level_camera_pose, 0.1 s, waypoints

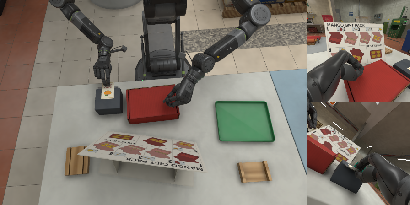R -253 815 463, 4 56 -82, 4 -83 -56, 0, tips 15 43 124, 23 57 126, 6 57 125, -10 41 64, -22 40 58. L 34 767 344, -68 72 -13, 7 24 97, 0, tips 16 -42 123, 24 -50 126, 5 -49 124, -10 -41 60, -22 -40 54. Base. Camera 894, -3 92 40, 100 3 0
R437704366504556418504417444000t500500500i500500500m500500500r500500500l500500500 L508692336432572487507524597000t500500500i500500500m500500500r500500500l500500500 B500500500

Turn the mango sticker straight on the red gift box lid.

R437696368504556417504417444001t501510497i499494498m500495498r500501496l501501497 L509692336433573486506524597000t500498499i499502499m501500500
